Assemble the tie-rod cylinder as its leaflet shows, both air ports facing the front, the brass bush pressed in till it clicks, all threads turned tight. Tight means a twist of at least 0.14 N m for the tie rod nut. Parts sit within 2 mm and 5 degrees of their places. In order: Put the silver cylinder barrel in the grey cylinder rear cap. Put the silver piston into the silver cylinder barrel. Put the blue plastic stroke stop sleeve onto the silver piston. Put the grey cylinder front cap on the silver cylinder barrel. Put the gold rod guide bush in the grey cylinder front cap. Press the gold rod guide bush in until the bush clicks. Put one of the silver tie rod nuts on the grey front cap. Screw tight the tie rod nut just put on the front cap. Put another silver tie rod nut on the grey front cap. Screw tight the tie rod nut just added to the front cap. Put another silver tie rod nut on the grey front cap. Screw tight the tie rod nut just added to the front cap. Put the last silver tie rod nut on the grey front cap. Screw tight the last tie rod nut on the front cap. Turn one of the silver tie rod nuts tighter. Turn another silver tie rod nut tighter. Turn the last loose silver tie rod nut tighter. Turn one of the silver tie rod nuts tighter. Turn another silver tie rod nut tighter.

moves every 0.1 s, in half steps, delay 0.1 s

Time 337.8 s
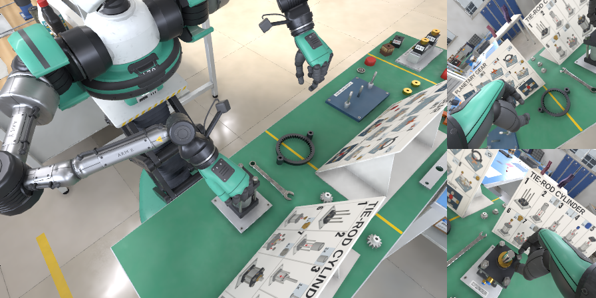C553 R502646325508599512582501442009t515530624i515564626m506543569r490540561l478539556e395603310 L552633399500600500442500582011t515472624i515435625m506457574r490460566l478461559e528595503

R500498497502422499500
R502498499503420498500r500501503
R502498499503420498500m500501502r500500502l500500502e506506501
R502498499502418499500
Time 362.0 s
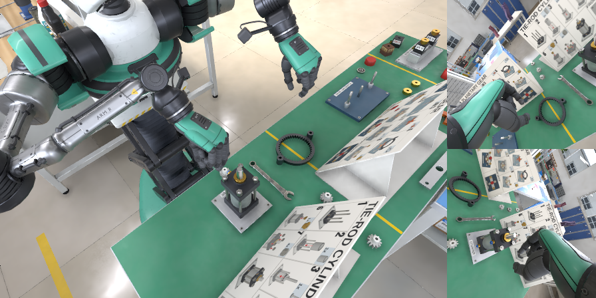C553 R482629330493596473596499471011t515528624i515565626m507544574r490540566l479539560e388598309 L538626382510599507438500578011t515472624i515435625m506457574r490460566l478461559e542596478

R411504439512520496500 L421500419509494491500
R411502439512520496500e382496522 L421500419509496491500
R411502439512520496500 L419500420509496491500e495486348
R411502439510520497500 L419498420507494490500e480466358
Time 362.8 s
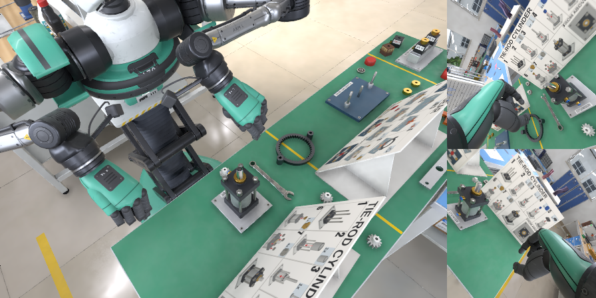C553 R444630304495599491583500444011t515528624i515565626m507544574r490540566l479539560e342597326 L505626348522595522431499573011t515472624i515435625m506457574r490460566l478461559e535581418

R421500443508518494500e440488557 L431518426507496492500e417450410
R425502448508516494500 L441538439505496494500e428492422
R431498454505516494500 L464552464e460518452
R442504461506514495500 L486566488500500500500e488530477
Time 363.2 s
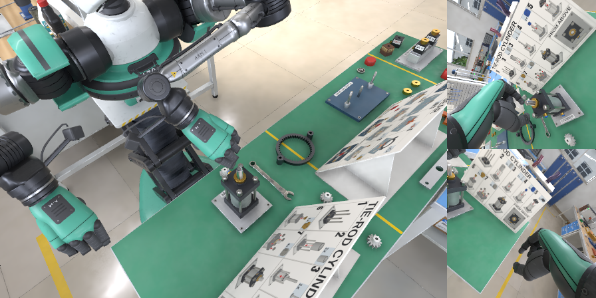C553 R427631293498600498575500434011t515528624i515565626m507544574r490540566l479539560e330595338 L492633335526593527429500570011t515472624i515435625m506457574r490460566l478461559e520576402

R460500472505510496500 L499554498
R474500482502506499500 L501536502
R486500491 L501516502
R493500498500502500500
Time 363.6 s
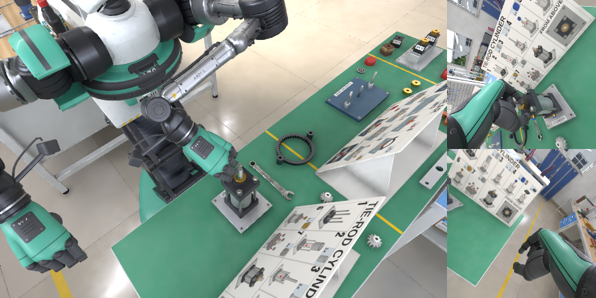C553 R421631288500600500571500430011t515528624i515565626m507544574r490540566l479539560e327594342 L492641335526593526429500570011t515472624i515435625m506457574r490460566l478461559e520580400

L498500501
hold
hold
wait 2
L500500500500508500500i500499500
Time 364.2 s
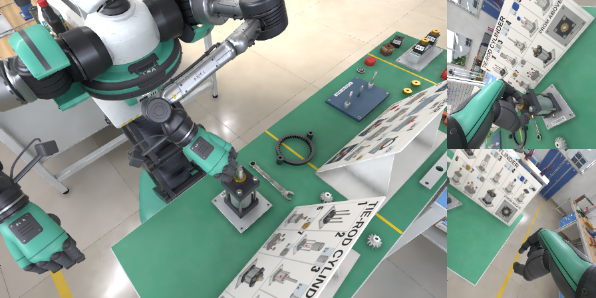C553 R421631288500600500571500430011t515528624i515565626m507544574r490540566l479539560e327594342 L492641335526593526429500571011t515472624i515435625m506457574r490460566l478461559e520580400

L500502503500516500500t501489498i502510498m500499499r500500499l501500499
L500504503500524500500t500499500i500501500m500499500r500500501l501500500
L500504503500530500500t501491498i501509498r500500499
L501504504500534500500t502479492i503520492m500500497r500499498l500500498
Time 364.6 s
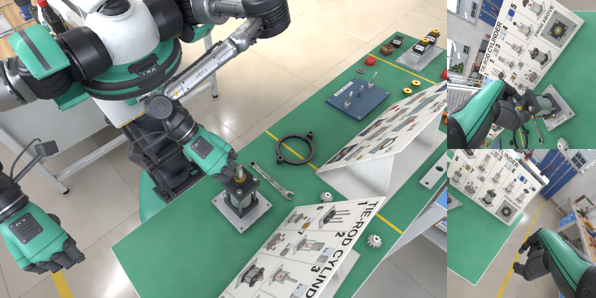C553 R421631288500600500571500430011t515528624i515565626m507544574r490540566l479539560e327594342 L492642335529593523439500580004t516467623i516439624m506456573r490460566l479461559e523580403

L501504504499534498500t499503501i499497501m500500501r500500501l500500501
L500506503500532500500r500500501l500500501e522494526
L500506503500530500500m500500502
L500506503500524500500
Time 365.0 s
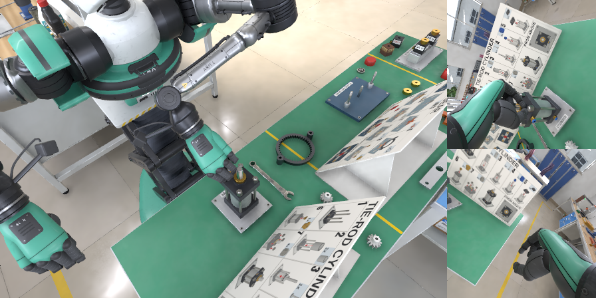C553 R421631288500600500571500430011t515528624i515565626m507544574r490540566l479539560e327594342 L492643335534593515461500592004t515467624i516439625m506456574r490460566l479461560e528579409

L500512503500518500500
L501516502500510500500
L501520502
L500512500
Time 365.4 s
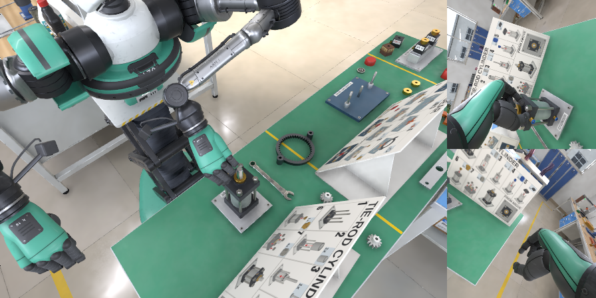C553 R421631288500600500571500430011t515528624i515565626m507544574r490540566l479539560e327594342 L493646336536593511472500596008t515470624i515437625m507456574r490460566l479461560e529581410

L500504500
hold
hold
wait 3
L500502500500508500500t500495500i500504500
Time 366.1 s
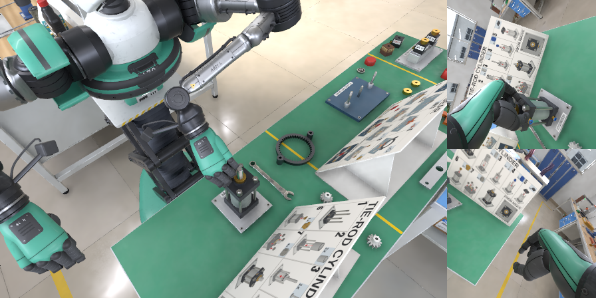C553 R421631288500600500571500430011t515528624i515565626m507544574r490540566l479539560e327594342 L493647335536593511472500596008t515470624i515437625m507456574r490460566l479461560e530581410

L500504500500512500500
L500504500500508500500t500495500i500504500
L499502498500504500500t500495500i500505500
Lt500501500
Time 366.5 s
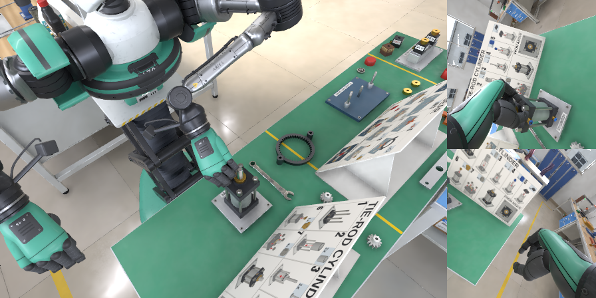C553 R421631288500600500571500430011t515528624i515565626m507544574r490540566l479539560e327594342 L493648335537593509477500597003t515466625i516440626m507456574r490460566l479461560e530581411

Lt500498499i500501499
Lt503478491i504520491m500500498r500500499l500500499
Lt506460479i508536479m500500497r500500497l500500497
L500500500t509450467i511545467m500500497l501500497
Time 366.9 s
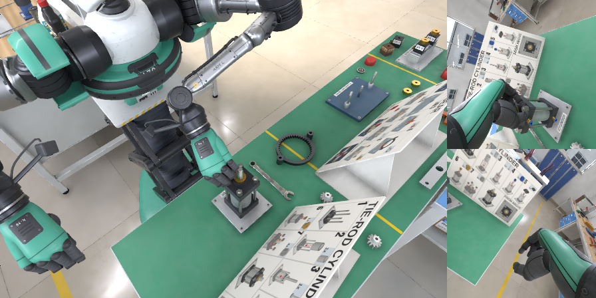C553 R421631288500600500571500430011t515528624i515565626m507544574r490540566l479539560e327594342 L493648335537593508477500597000t515465624i517443625m507456573r490460565l479461559e530582411

L500500500500502500500m500500497r500500497
L500502500500508500500t508454470i510541470m500500497r500500497l501499498
L500504500500514500500i510543470m500500497l500500498
L500504500500526500500t508453468i511544467m500500497r500500497l500500498
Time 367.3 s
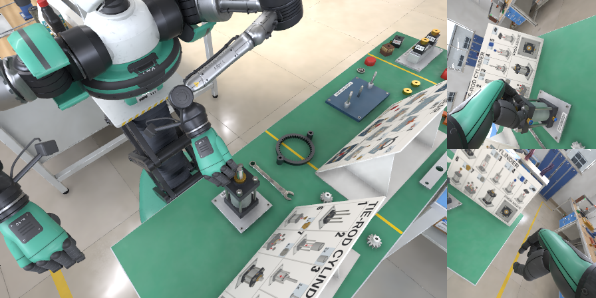C553 R421631289500600500571500430011t515528624i515565626m507544574r490540566l479539560e327594342 L493648336537593505485501599000t515463623i516442625m507456569r490460561l479460555e532582413

L500504500500538500500t508454469i511545467m500500497r500500497l500500498e522498533
L500504500501542502500m500500497l500499498
L502502499503544500500
L502502499503544500500m500500497r500499498l500499498
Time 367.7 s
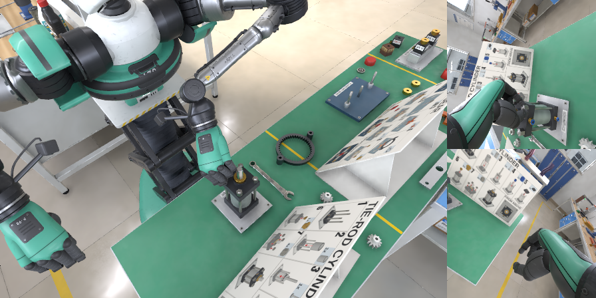C553 R421631289500600500571500430011t515528624i515565626m507544574r490540566l479539560e327594342 L493648336538593495512500599000t515463623i516442624m507456566r490460559l479460553e536582420

L502502499500544500500e517498537
L502502499500544500500
L502502499500544500500m500499499r499499499l500499499
L502502499501544502500
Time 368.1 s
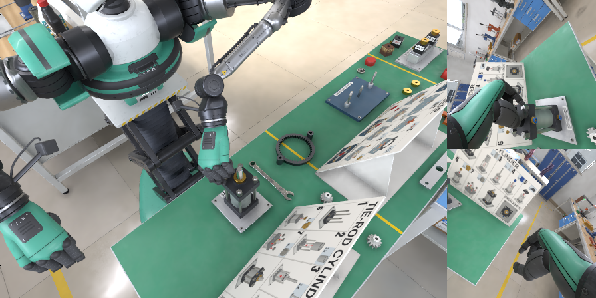C553 R421631288500600500571500430011t515528624i515565626m507544574r490540566l479539560e327594342 L493648336534592482546500589000t516462623i516441624m507455563r490459557l478459551e540582428

L502502499501542502500
L500502497500536500500t507455470r500498499
L499502498500530500500
L499502498500518500500
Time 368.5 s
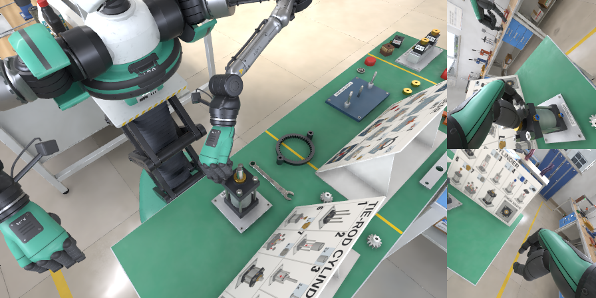C553 R421631288500600500571500430011t515528624i515565626m507544574r490540566l479539560e327594342 L493648336528593475566500575000t516462623i516441625m507455563r490457556l478458551e541582432

hold
hold
L498500497t504465480i508538477
L498498497t501487495i502514495
L499496498t500501500i500499500
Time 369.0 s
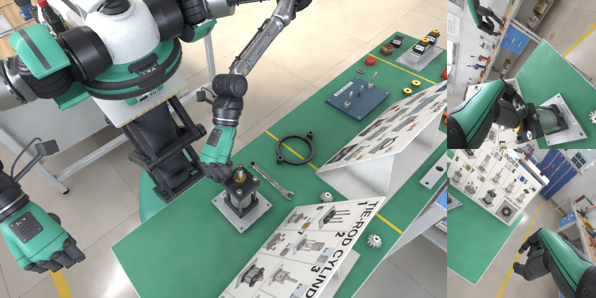C553 R421631288500600500571500430011t515528624i515565626m507544574r490540566l479539560e327594342 L493648336528593475567500575000t516462623i516441625m507455563r490457556l478458551e541582432

L500494500i500498500
Lt500501499i500498500
Lt500501499i500498500
Lt500501499i500497500
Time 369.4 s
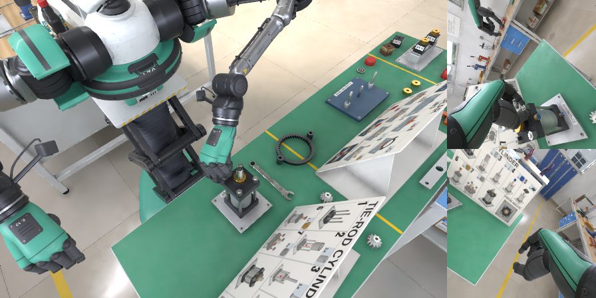C553 R421631288500600500571500430011t515528624i515565626m507544574r490540566l479539560e327594342 L493648336528593475567500574004t516465623i516438625m507455563r490457556l478458551e541582433

Lt500501500
Li499500500
Li500502500
Lt500503501i500502500m500500502r500501502l500501501
Lt499503501i500501500m500501506r500502506l501502505
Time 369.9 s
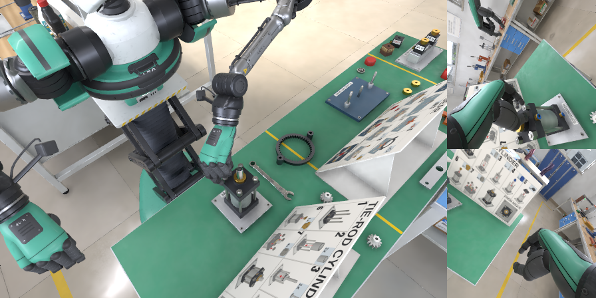C553 R421631288500600500571500430011t515528624i515565626m507544574r490540566l479539560e327594342 L493647336528593475567500574006t516468623i516438625m507455564r490457557l478459552e542582433

L500500500500494500500t499503501i500499500m500501504r500501504l500501504
L497500500502468499500m499501507r500503504l501502504
L496498498500438500500m499499504r500502504l501502503e483488463
Re500498500 L496496495498424501500l501501504
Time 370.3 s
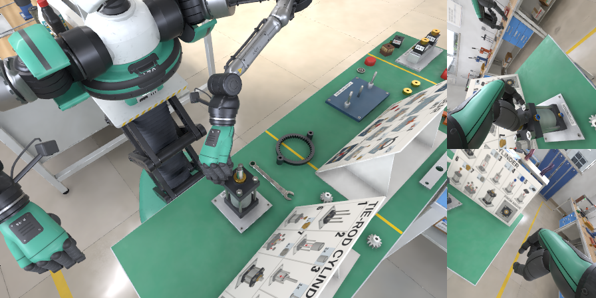C553 R421631288500600500571500430011t515528624i515565626m507544574r490540566l479539560e327593342 L493648336533593483548499588008t515470624i516436625m506456570r490460562l479461556e540581429

L496496495498422501500m500500502
L496504495500422500500m500500502r500500502e462494428
L498498494499422498500
L498500497499422498500m500500502r500499501
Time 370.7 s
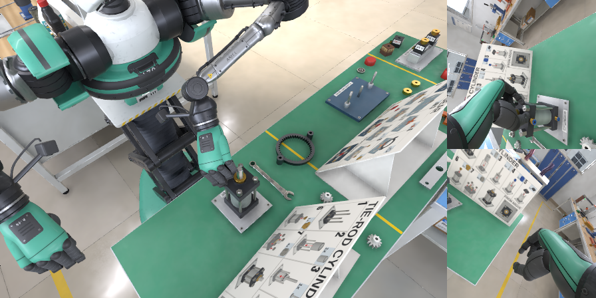C553 R421631288500600500571500430011t515528624i515565626m507544574r490540566l479539560e327593342 L493647335536593505485500599009t515470624i516436625m506456573r490461565l479461559e533579416

L498500497502426499500r500499501
L499498498502454499500
L498500501500482497500m500501501
Le494492495
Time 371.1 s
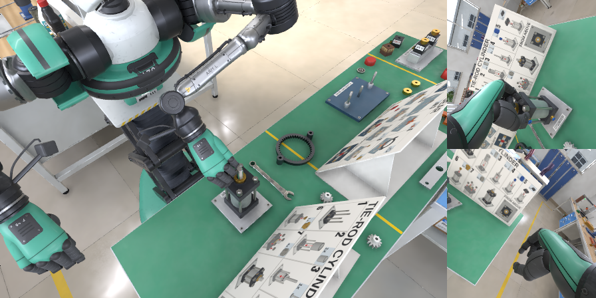C553 R421631288500600500571500430011t515528624i515565626m507544574r490540566l479539560e327594342 L492647335534593516458500591009t515470624i516436625m506456574r490460566l479461559e527581407

R501498502 L500500500500500500500
L500500500
Lt500498500
L500502500t500496500i500503500
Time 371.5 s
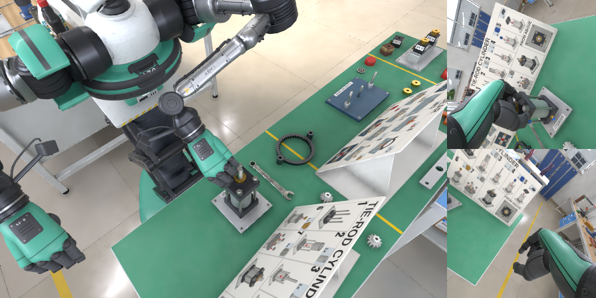C553 R421631288500600500571500430011t515528624i515565626m507544574r490540566l479539560e327594342 L492647335534593516458500591008t515470624i516436625m506457575r490460566l479461559e526580407

L500504500
L502504499t500496500
Lt500497500i500503500
Lt499499500i500503500
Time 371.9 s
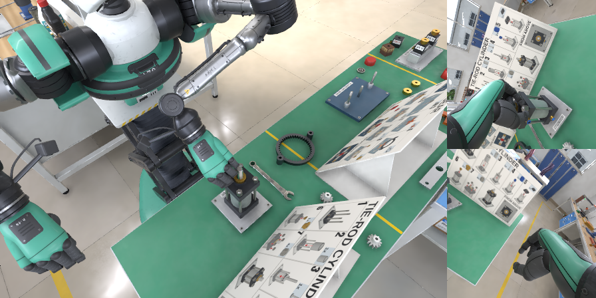C553 R421631288500600500571500430011t515528624i515565626m507544574r490540566l479539560e327594342 L492648335534593516458500591003t515466624i516440625m506457575r490460566l479461559e526580406

Lt499501500
Lt500499500i500501500
Lt502480493i503518493m500500498r500500499l500500499
Lt505461480i507534481m500500497r500500497l500500497
L500500500500502500500t508451467i511544467m500500497
L500502500500506500500t507454471i510541471m500500497r500500497
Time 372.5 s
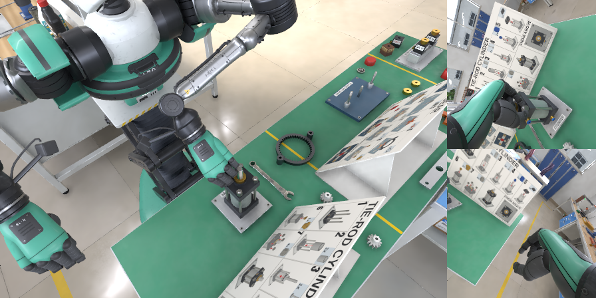C553 R421631288500600500571500430011t515528624i515565626m507544574r490540566l479539560e327594342 L493648335534593516458500591000t515464624i516442625m506457572r490460564l479461558e526580407

L500504500500514500500t505460477i508536477m500500497r500500497l501499498
L500504500500528500500t504468483i506531483m500500497l501499498
L500502500500540500500t505463479i508536479m500500497r500500497l501499498
L500502500500546500500t506459475i509539475m500500497r500500497l500500498
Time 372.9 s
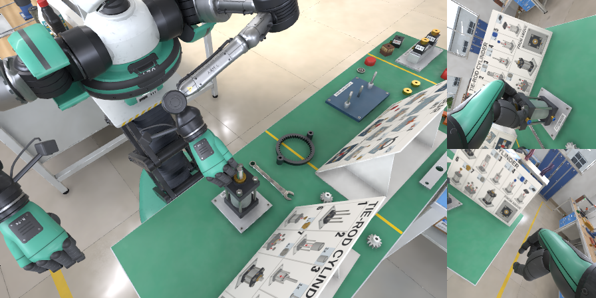C553 R421631288500600500571500430011t515528624i515565626m507544574r490540566l479539560e327594342 L493648335536593510472500596000t516463624i516442624m506456569r490460561l479460555e530580411

L500502500500548500500t506455470i510542470m500500497l500500498e528498542
L500502500501548502500t506453468i511544468m500500497r500499497l500500498
L500502500501548502500t505454469m500500497l500499498
L499502498500548500500t504455470i511545467
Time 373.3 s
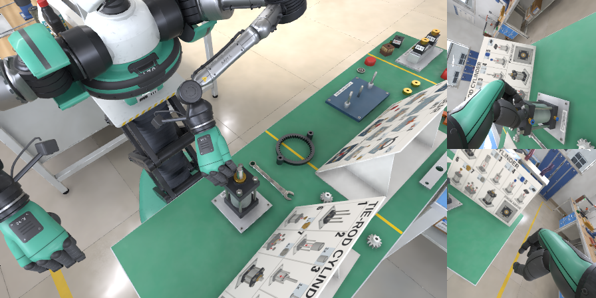C553 R421631289500600500571500430011t515528624i515565626m507544574r490540566l479539560e327594342 L493648336537593496510500599000t520461623i516441625m507456565r490459557l479460552e536581420

L499502498500546500500e516498535
L498502497500540500500t501457471i511547466m500499498r499499499l500499499
L498502497500534500500
L496502495498520501500
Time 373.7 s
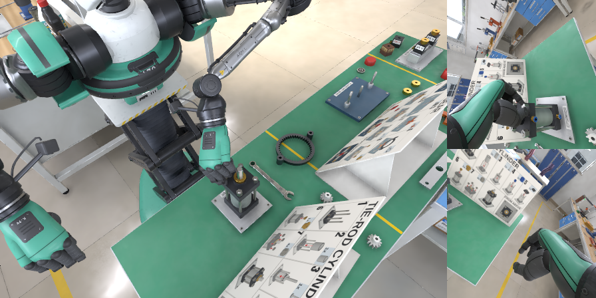C553 R421631289500600500571500430011t515528624i515565626m507544574r490540566l479539560e327593342 L493648336536592487535499594000t522460623i516440625m507456563r490459556l478459551e539580427

L496502495500508503500t499459473i512548465r500498499
hold
hold
Lt498468482i508540476
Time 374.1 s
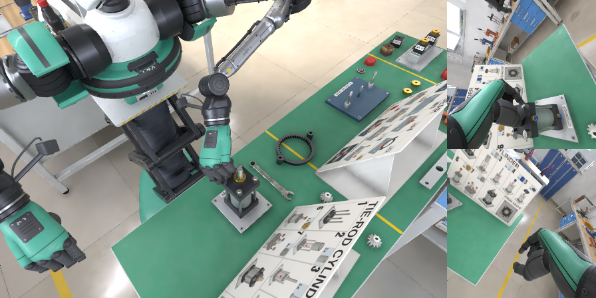C553 R421631289500600500571500430011t515528624i515565626m507544574r490540566l479539560e327593342 L493648336534593485540500591000t522459622i516439625m507455562r490457555l478458551e539580428

L494500495t498488496i503515495r500501500
L495498496500500500500t500501500i500499500
L496496498i500498500
Lt500500499i500497500
Lt500500499i500498500
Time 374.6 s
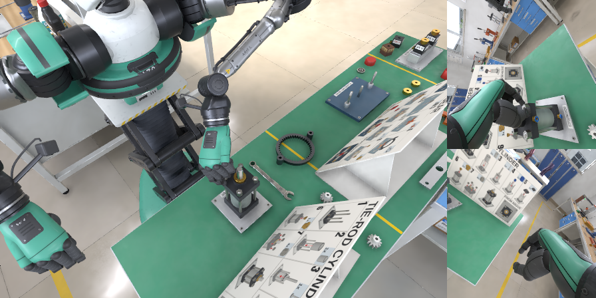C553 R421631288500600500571500429011t515528624i515565626m507544574r490540566l479539560e327593342 L493648336535593485540499592002t522463623i516438625m507455562r490458556l478458551e539580427

Li500498500
Li499500500
Li499502500
Lt499499499i500502500
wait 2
L499502498500476500500t492506502i500504500m500501512r500502510l501503509
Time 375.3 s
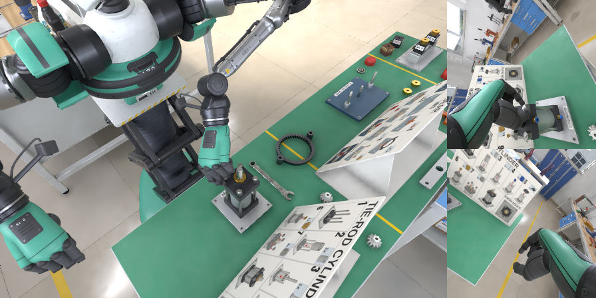C553 R421631288500600500571500430011t515528624i515565626m507544574r490540566l479539560e327593342 L493647336534593485541500591003t522464622i515437625m507455562r490458556l478458551e539580427

L498504497500450500500
L498502497500442500500t494506502i500504500e475498449
L498500497499446498500t499493498i501509497l500500502
L499500498499466498500t503472489i505527487m500500498r500500498l500499498
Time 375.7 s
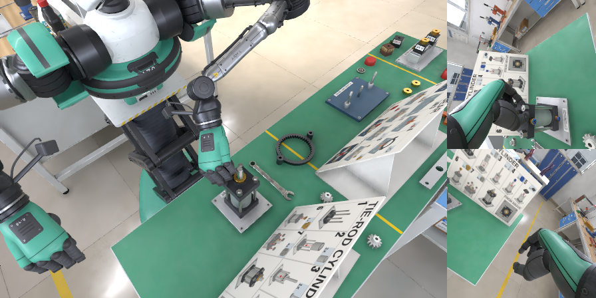C553 R421631288500600500571500430011t515528624i515565626m507544574r490540566l479539560e327594342 L493648335537593497508500600006t515470624i516440626m507457574r490460565l479461559e535580418

L502500499500486500500t506456475i509541472m500500497r500500497l501500497
Lt507455471i511542468m500500497l501500497
Li510542468m500500497r500500497l501500498
Lm500500497r500500497l500500498
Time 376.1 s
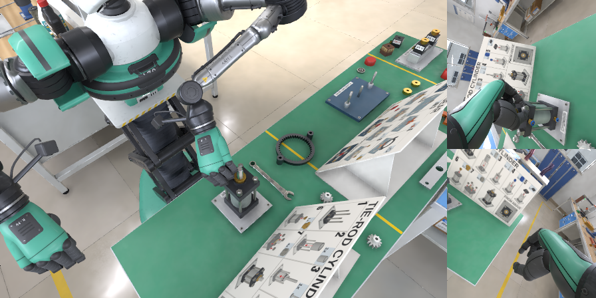C553 R421631288500600500571500430011t515528624i515565626m507544574r490540566l479539560e327594342 L493648335537593501497500600000t516463622i516442624m507456571r490460562l479461556e534580416

L499498498t506457473m500500497l500500498
L499498498500502500500t506458473i511544468m500500497r500500497l500500498
hold
L499500498500508500500m500500497r500499497l500499498
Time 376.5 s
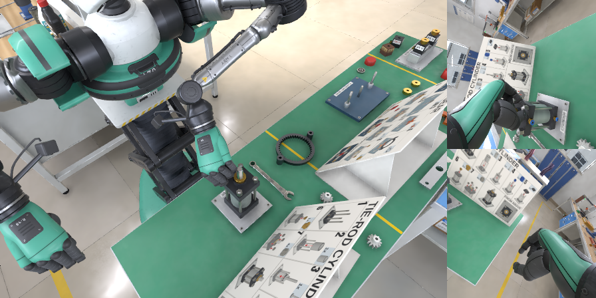C553 R421631288500600500571500430011t515528624i515565626m507544574r490540566l479539560e327594342 L493648336537593501498500600000t516463622i516442624m507456568r490460559l479461554e534580417

L499502498500516500500
L500502500500528500500m500500497l500499498
L500502500500540500500e516498533
L500502500500546500500m500499498r499499499l500499499
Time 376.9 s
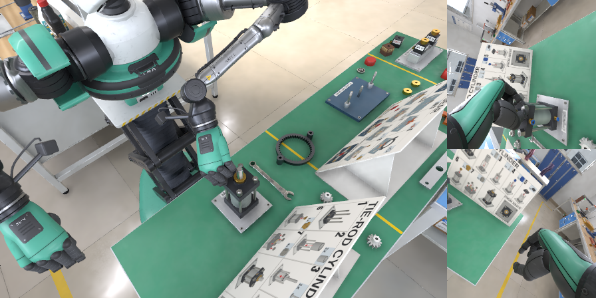C553 R421631288500600500571500430011t515528624i515565626m507544574r490540566l479539560e327594342 L493648336537593494517500599000t518463622i516442624m507456564r490459557l479460552e537580421

L500502500500546500500
L500502500500540500500
L499502498500534500500t502459474i511545467r500498499
hold
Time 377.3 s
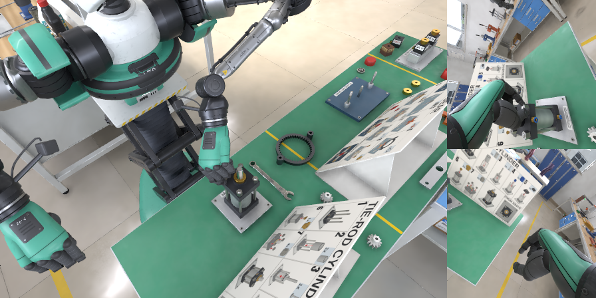C553 R421631289500600500571500430011t515528624i515565626m507544574r490540566l479539560e327594342 L493648336535592484541500591000t521461622i516441624m507455563r490458556l478459551e540581428

L496502498501508502500
Lt499461475i511546466l500499500
hold
Lt498470483i508538477
